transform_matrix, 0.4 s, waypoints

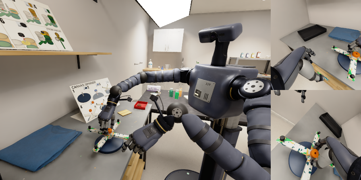R 652 -81 93, 0 -1 -100, 63 77 -1, 39, tips 15 20 124, 23 74 125, 7 74 126, -10 40 66, -21 39 59. L 569 141 152, 17 -47 -87, -94 -34 0, 55, tips 15 1 125, 15 -94 125, 6 -44 74, -10 -40 66, -22 -39 60. Camera 694 555 512, -28 -92 -28, -96 28 2
right matrix: -0.774 0.633 -0.001 0.652 0.633 0.774 -0.008 -0.081 -0.004 -0.007 -1.000 0.093; gripper: 0.039; thumb: 0.015 0.020 0.124; index: 0.023 0.074 0.125; middle: 0.007 0.074 0.126; ring: -0.010 0.040 0.066; little: -0.021 0.039 0.059
left matrix: 0.298 -0.939 0.172 0.569 -0.814 -0.344 -0.468 0.141 0.499 0.000 -0.867 0.152; gripper: 0.055; thumb: 0.015 0.001 0.125; index: 0.015 -0.094 0.125; middle: 0.006 -0.044 0.074; ring: -0.010 -0.040 0.066; little: -0.022 -0.039 0.060

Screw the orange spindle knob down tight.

right matrix: -0.999 0.047 0.003 0.653 0.047 0.999 -0.003 -0.081 -0.003 -0.003 -1.000 0.092; gripper: 0.027; thumb: 0.015 0.025 0.124; index: 0.023 0.066 0.125; middle: 0.007 0.068 0.125; little: -0.022 0.039 0.059
left matrix: 0.298 -0.939 0.172 0.570 -0.814 -0.344 -0.469 0.141 0.499 0.000 -0.867 0.152; thumb: 0.015 0.001 0.124; index: 0.015 -0.095 0.125; little: -0.021 -0.039 0.060
